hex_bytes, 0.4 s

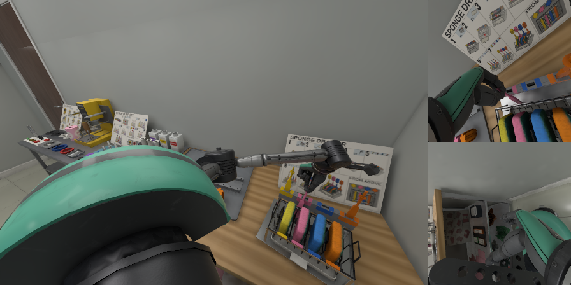R 150 720 -264, 11 9 99, 71 69 -14, 96, tips 15 -12 123, 21 106 124, 4 106 125, -13 107 122, -28 104 102. L 358 451 402, -16 98 -14, -38 -19 -91, 0, tips 16 -45 123, 24 -53 125, 6 -49 124, -10 -40 62, -21 -39 56. Base. Head 63 28. Camera 1421, -2 49 87, 100 4 0

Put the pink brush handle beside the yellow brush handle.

80080080080080080000080080080080080080080080080080080080080080080080A7FA766800800800FF68008008007F980D8048008008008028027DE7F97FF7ED800800800800800
